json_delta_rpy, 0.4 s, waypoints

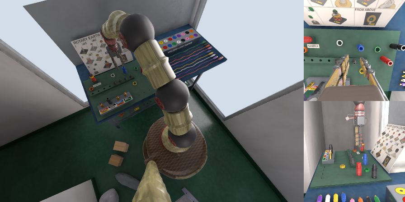R 719 76 1018, -1 0 -100, 7 -100 0, 40. Camera 33 164 1737, 36 -20 -91, -48 -88 0

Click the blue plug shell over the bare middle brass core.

{"arm": {"position": {"x": 31.6, "y": -28.7, "z": -17.2}, "rotation": {"roll": 0.0, "pitch": -0.5, "yaw": -0.4}}}
